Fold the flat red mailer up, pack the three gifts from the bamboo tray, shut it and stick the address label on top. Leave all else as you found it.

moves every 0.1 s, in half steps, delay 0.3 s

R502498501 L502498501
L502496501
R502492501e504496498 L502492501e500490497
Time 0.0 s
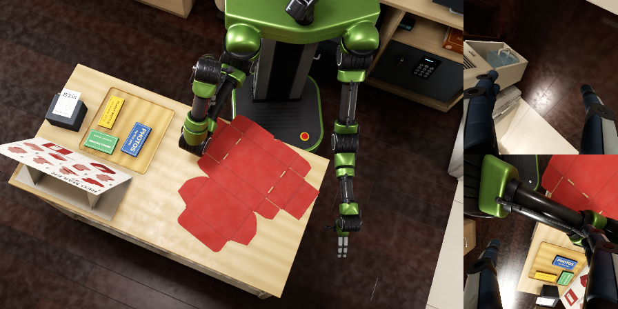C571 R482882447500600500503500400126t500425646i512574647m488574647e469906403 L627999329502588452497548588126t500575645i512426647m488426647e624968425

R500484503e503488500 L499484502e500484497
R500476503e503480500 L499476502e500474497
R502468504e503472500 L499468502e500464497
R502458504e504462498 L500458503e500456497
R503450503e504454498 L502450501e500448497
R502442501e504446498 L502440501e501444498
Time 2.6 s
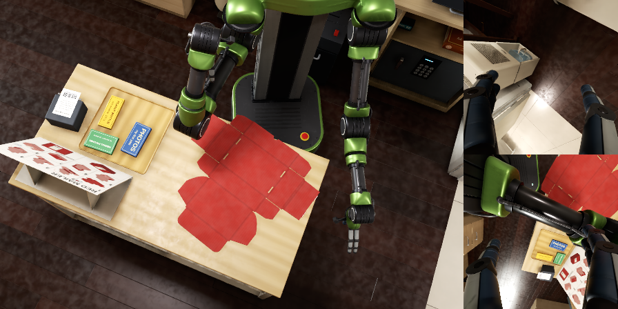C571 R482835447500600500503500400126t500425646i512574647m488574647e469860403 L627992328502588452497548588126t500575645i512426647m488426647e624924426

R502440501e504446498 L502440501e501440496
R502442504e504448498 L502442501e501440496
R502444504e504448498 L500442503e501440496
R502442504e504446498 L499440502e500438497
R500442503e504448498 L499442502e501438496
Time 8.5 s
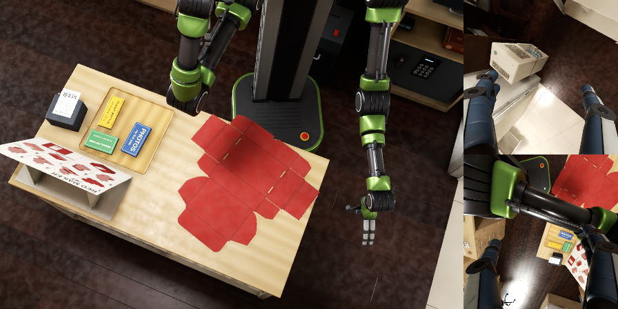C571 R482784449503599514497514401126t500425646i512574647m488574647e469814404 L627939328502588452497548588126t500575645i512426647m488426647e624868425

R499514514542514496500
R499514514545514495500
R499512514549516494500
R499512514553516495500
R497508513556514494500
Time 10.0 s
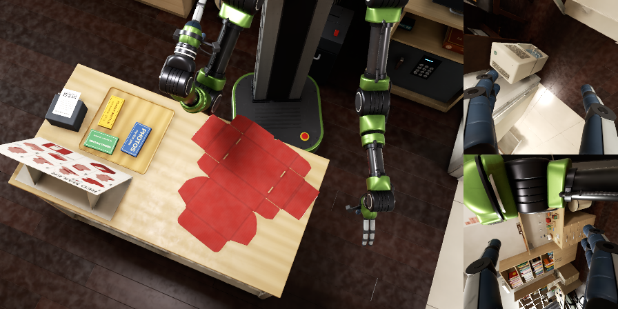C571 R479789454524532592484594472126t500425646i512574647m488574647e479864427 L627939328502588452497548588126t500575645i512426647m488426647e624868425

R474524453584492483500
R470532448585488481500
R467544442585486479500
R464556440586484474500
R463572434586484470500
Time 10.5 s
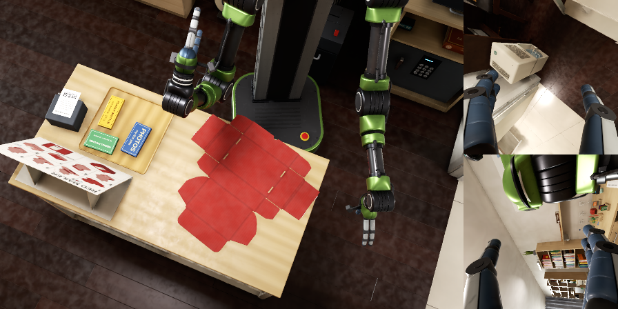C571 R475790447521477595493596525126t500425646i512574647m488574647e489882447 L627939328502588452497548588126t500575645i512426647m488426647e624868425

R460592413593482462500
R465628350610486448500
R486668264628492441500
R532708191641500450500
R594748156651500470500
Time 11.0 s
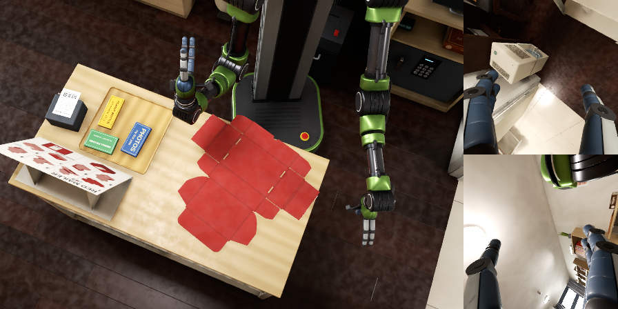C571 R467802432502425566503566575126t500425646i512574647m488574647e503893473 L627939328502588452497548588126t500575645i512426647m488426647e624868425

R662790162656492495500
R721824200658480518500
R743812265644470532500
R716740333613466533500
R658632386574470527500
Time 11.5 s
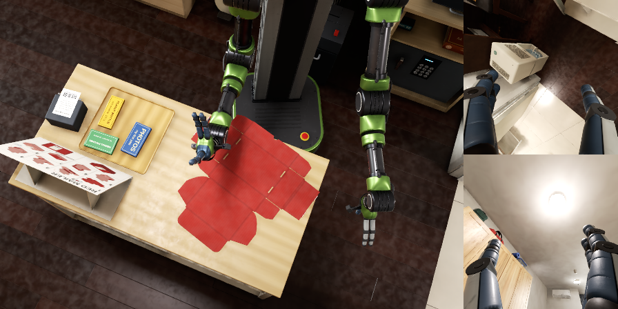C571 R477845371478405479510476597126t500425646i512574647m488574647e511894485 L627939328502588452497548588126t500575645i512426647m488426647e624868425

R602534416541476516500
R568468432518478510500
R555434445506478505500
R556418453499474504500
R565410455494464511500
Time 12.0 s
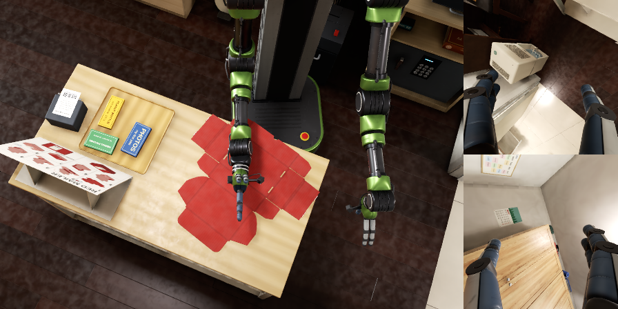C571 R511881339501434425504425566126t500425646i512574647m488574647e511894480 L627939328502588452497548588126t500575645i512426647m488426647e624868425

R575418455494452521500
R579438456498442532500
R580472465506438541500
R584506470513434544500
R593534475523434547500
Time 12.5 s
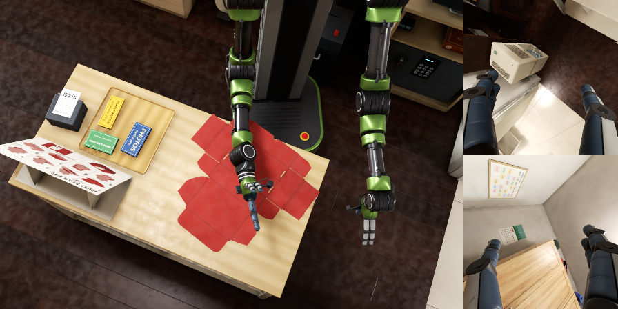C571 R522869330517435426496425566126t500425646i512574647m488574647e511892470 L627939328502588452497548588126t500575645i512426647m488426647e624868425

R605554479533434548500
R611570484543438548500
R608580490550442549500 L500498503
R597584499556446548500
R580582506558452550500
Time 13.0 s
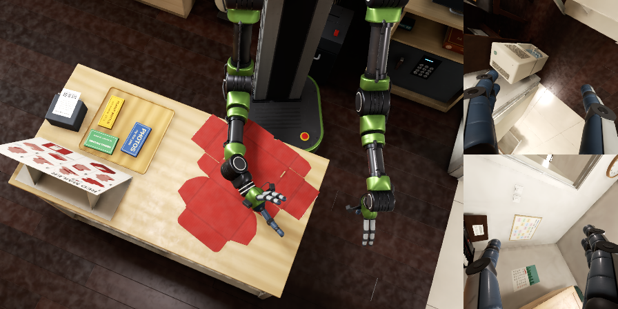C571 R543871323566456440492415553126t500425646i512574647m488574647e509888454 L627939328502588452497548588126t500575645i512426647m488426647e624868425

R563576515560458549500
R545568521560466549500
R530560527558470550500
R518554532555474553500
R505548535549478558500
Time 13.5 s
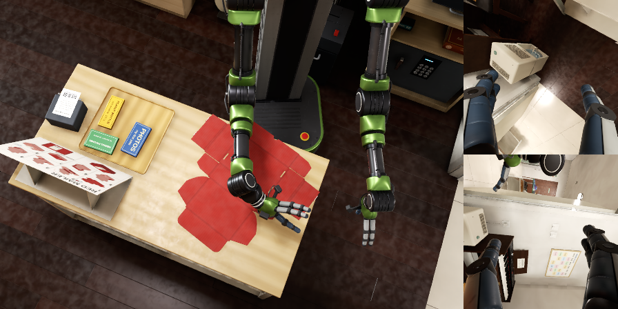C571 R561888324591501459509402518126t500425646i512574647m488574647e511880438 L627939328502588452497548588126t500575645i512426647m488426647e624868425

R497544536536480560500
R489540532522482559500
R484538529508482553500
R484534523498482550500
R482532519492482545500
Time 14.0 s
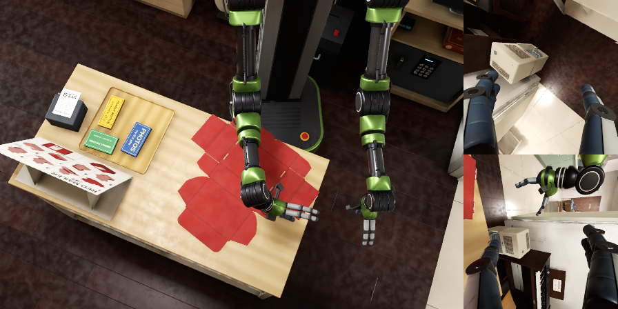C571 R563899329589540479539408491126t500425646i512574647m488574647e515871426 L627939328502588452497548588126t500575645i512426647m488426647e624868425

R482526516487482541500
R481524513487484538500
R483518512487484535500
R481514510488486531500
R482510509489488527500
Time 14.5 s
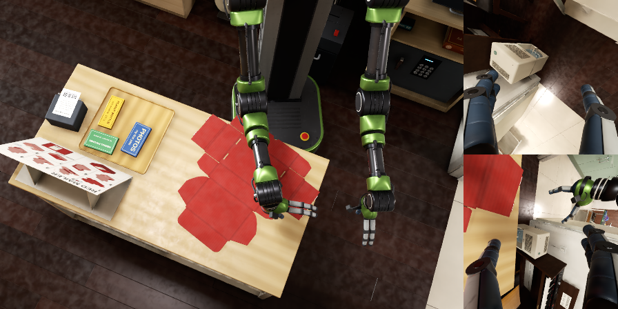C571 R560907334573568489568426497126t500425646i512574647m488574647e520870424 L627939328502588452497548588126t500575645i512426647m488426647e624868425

R484508507491490524500
R487506507494492521500
R489504507493492518500
R491502505494494513500
R492500504497496510500
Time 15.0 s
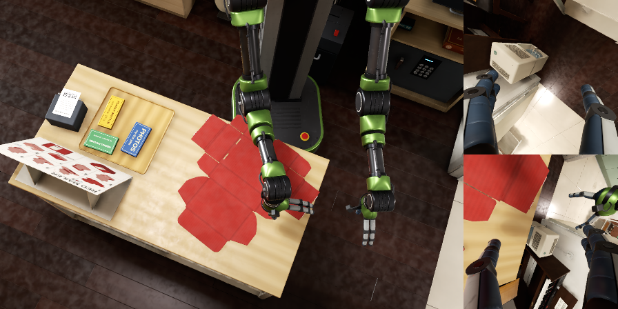C571 R556910335559580489581442509126t500425646i512574647m488574647e522872427 L627939328502588452497548588126t500575645i512426647m488426647e624868425

R495500503498498506500
hold
hold
hold
hold
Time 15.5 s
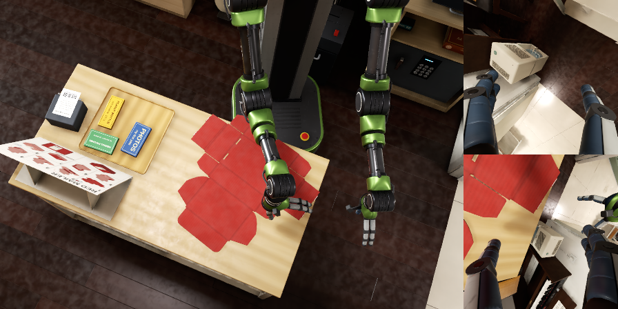C571 R554911336551585488586450514126t500425646i512574647m488574647e523872428 L627939328502588452497548588126t500575645i512426647m488426647e624868425

hold
hold
R497496503
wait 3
R500498503t500501500i500499500m500499500 L502496504500504500500t500499500i500501500m500501500
Rt500509500i500491500m500491500 L507482511497524497500t500491500i500509500m500509500
Rt500512500i500488500m500488500 L515468517495548496500t500488500i500512500m500512500
Rt500511500i500489500m500489500 L521454525492568494500t500489500i500511500m500511500
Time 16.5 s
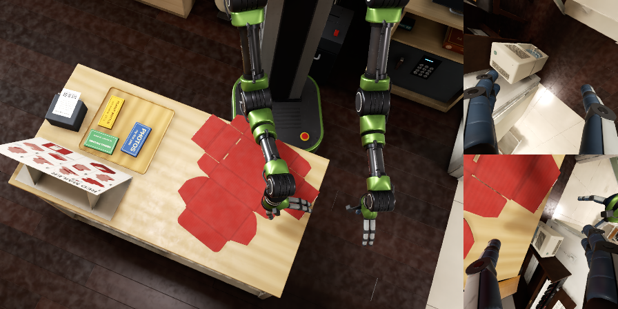C571 R554911336551585488586451514126t500425646i512574647m488574647e523873428 L627939328502588452497548588126t500575645i512426647m488426647e624868425

Rt500511499i500490499m500490499 L524448527492576494500t500489500i500511500m500511500
Rt500511500i500489500m500489500 L526448529492580494500t500489500i500511500m500511500
R500498503t500511500i500489500m500489500 L524448527492580494500t500489500i500511500m500511500
Rt500512500i500488500m500488500 L523448526492582494500t500489500i500511500m500511500
Rt500511497i500489497m500489497 L523448526492582494500t500489498i500511497m500511497
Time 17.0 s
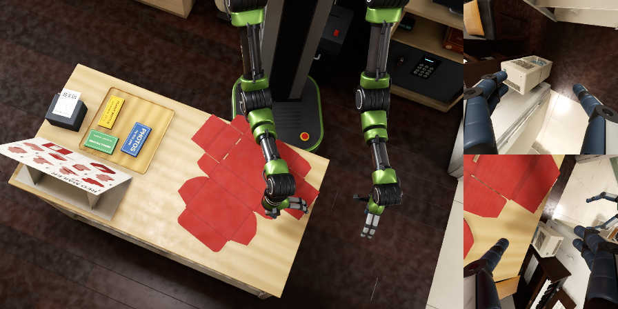C571 R554911336551585488586451514100t500441646i512558647m488558647e523873428 L630932332487586451529551581101t500560646i512442647m488442647e626872431

Rt500511492i500489492m500489492 L524448525491582492500t500489494i500511493m500511493
Rt500513486i500488486m500488486 L524448527492580491500t500488488i500512487m500512487
Rt500511488i500490489m500490489 L524448527492580491500t500488485i500512486m500512486
Rt500506499i500497500m500497500 L523446526494580492500t500497499i500501500m500501500
Rt500501497i500499497m500499497 L524446525492582494500t500492498i500505499m500505499
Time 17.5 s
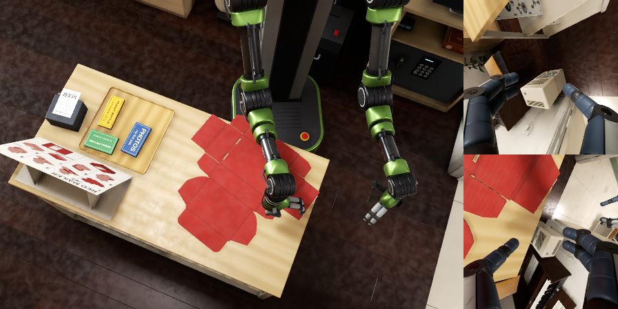C571 R554911336551585488586451514064t500458641i512540642m488540642e523873428 L634923336465585460568552551065t500542642i512460642m488460642e629876435

Rt500503499i500498499m500498499 L521448522492578494500t500499499i500500499m500500499
Rt500510494i500492495m500492495 L517462517494558495500t500492494i500507495m500507495
Rt500501497i500499497m500499497 Lt500488493i500509495m500509495
Rt500501499i500499499m500499499 Lt500502497i500500497m500500497
R497498503500498500500t500496500i500502499m500502499 Lt500504499
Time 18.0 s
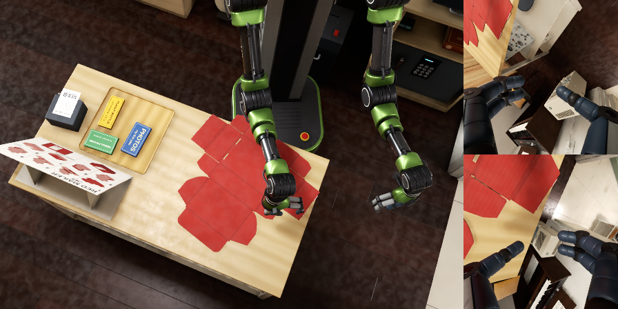C571 R554911336551585488586451514049t500467633i512533634m488533634e523873428 L638913341453585476586550510046t500532634i512468635m488468635e633876435

hold
Rt500498499 Li500498500m500498500
Ri500500499m500500499 Lt500501500
hold
hold
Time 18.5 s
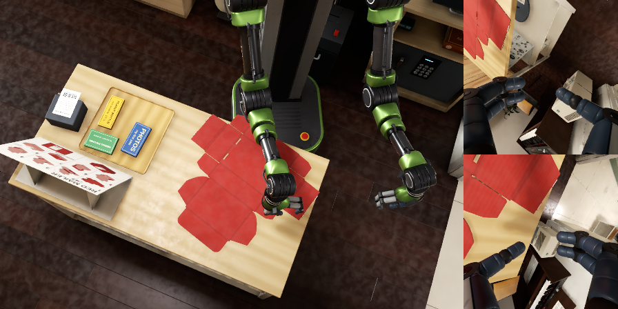C571 R554911336551585489586451515045t500469630i512531631m488531631e523873428 L639911342451585482587549497044t500531629i512470630m488470630e633875435

L497498503
L496496505
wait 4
B499501495
B496505482
B492512464
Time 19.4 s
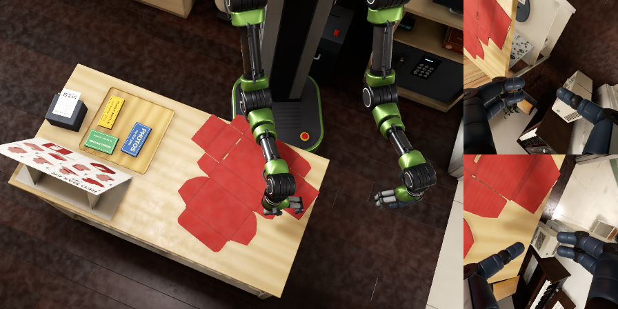C571 R554911336551585489586451515045t500468629i512530630m488530630e523873428 L639911342451585482587549497045t500531629i512470630m488470630e633875435

B489517448
B487520439
B487520437
B488519442
B490514454
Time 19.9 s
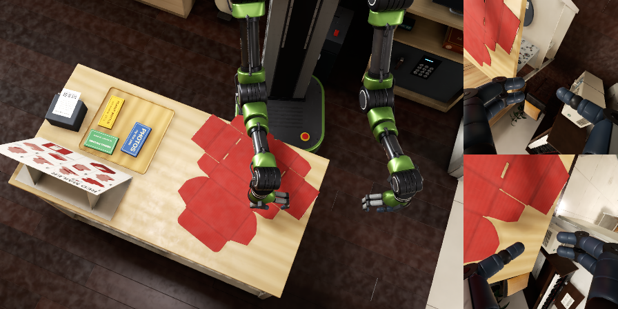C571 R539911342549585483587451505045t500468629i512530630m488530630e520873435 L624911338449585487586549487045t500531629i512470630m488470630e630876433

B494508472
hold
B500501498
B500501498
B499501495
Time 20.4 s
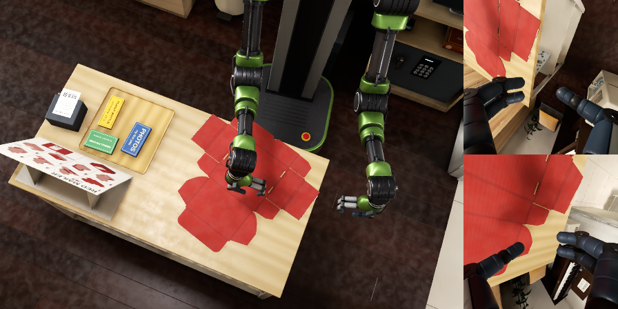C571 R521911354546585475587451491045t500468629i512530630m488530630e516873450 L604911336448585495583549474045t500531629i512470630m488470630e624875427

B498501494
B498502493
R500498503 B498503491
B498504490
B497504488
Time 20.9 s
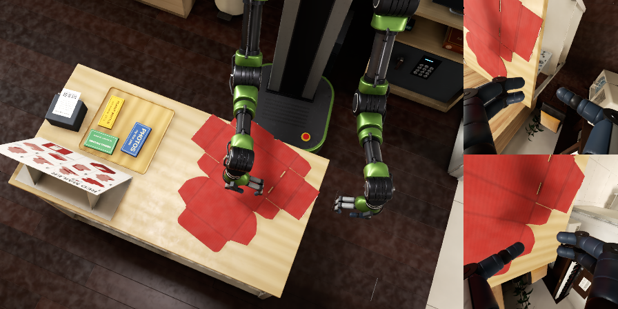C571 R519911354546585475586451490045t500468629i512530630m488530630e516873451 L602911336448585496583549473045t500531629i512470630m488470630e623875427

B497504487
B497504486
B497505485
B496505484
B496505483
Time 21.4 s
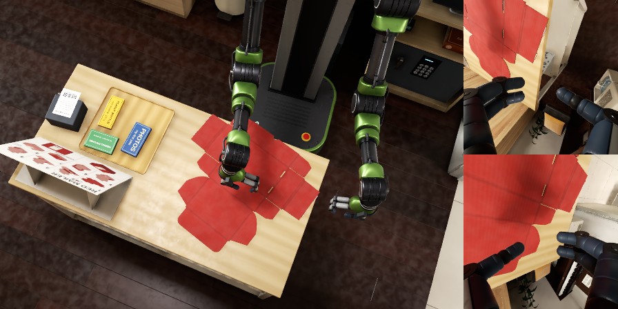C571 R515911358545585473586451486045t500468629i512530630m488530630e515873454 L597911336448585498581549469045t500531629i512470630m488470630e622875426

B496505483
B496506482
B496506482
B496506481
B496506481
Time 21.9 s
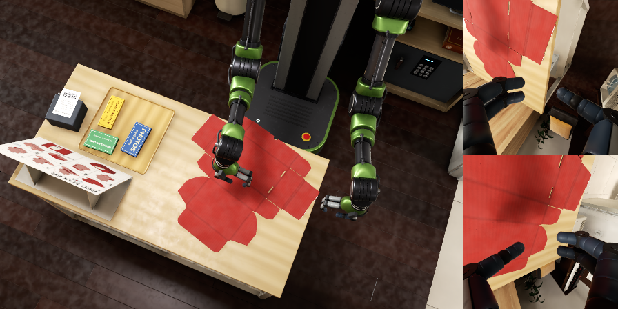C571 R509911363543585470585451481045t500468629i512530630m488530630e515873459 L589911337448585501580549465045t500531629i512470630m488470630e620875425

B496506481
B496505482
B496505482
B496505482
B496506483
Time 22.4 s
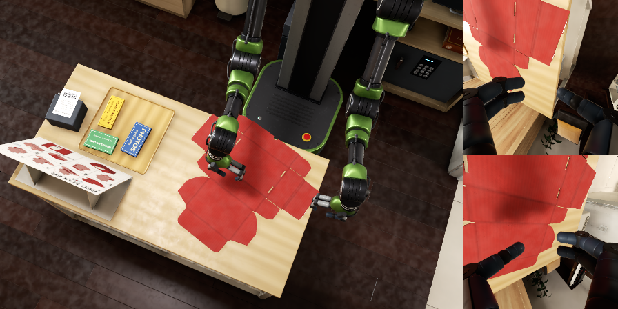C571 R502911369541585468584451476045t500468629i512530630m488530630e515873465 L581911337448585505577549459045t500531629i512470630m488470630e617875424

B496505484
B497505485
B497504486
B497504487
B497504488
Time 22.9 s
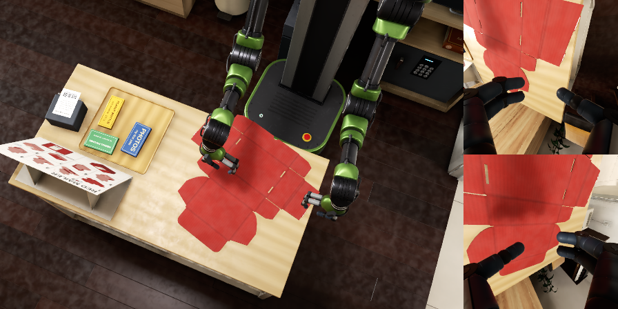C571 R497911375539585465582451471045t500468629i512530630m488530630e515873470 L574911339448585508575549455045t500531629i512470630m488470630e614875423

B498503489
B498503490
B498502492
B499502494
B499501496
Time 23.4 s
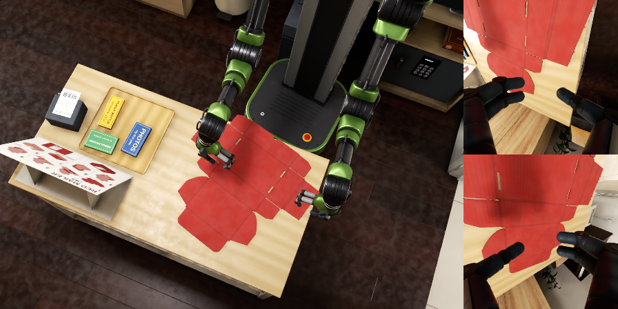C571 R492911380537585463581451467045t500468629i512530630m488530630e515873474 L567911340449585510572549451045t500531629i512470630m488470630e612875422

B499501497
hold
hold
hold
hold
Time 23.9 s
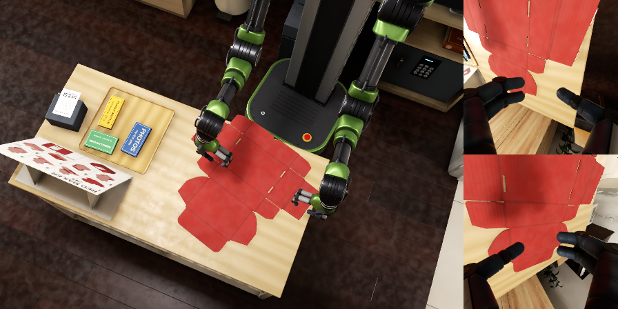C571 R491911382537585463580451466045t500468629i512530630m488530630e515873476 L565911341449585511571549450045t500531629i512470630m488470630e611875422

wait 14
R488524518500504500500 L481524508500504500500
R477552535500508500500 L461552512500508500500
R465576549500514500500 L445576517500512500500
R461584554500514500500 L436586518500514500500
R460586555499516502500 L436586518500514500500
R462588557499516502500 L436588518497516500500
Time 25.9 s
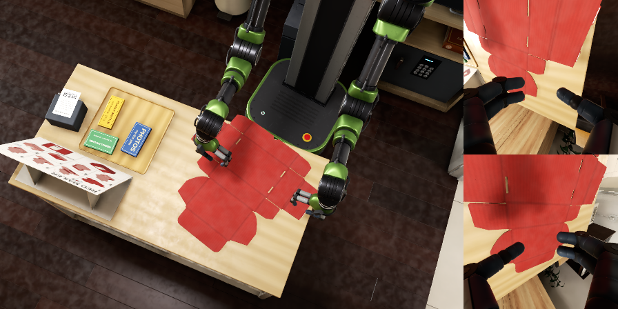C571 R490912383536585463580451465045t500468629i512530630m488530630e515874478 L564912341449585512571549450045t500531629i512470630m488470630e611875422

R462588557499516502500 L439588518497514500500
R464584553500514500500 L441584516497514500500
R473568540500510500500 L456566513
R485550524 L474548510500506500500
R494532511 L491530505
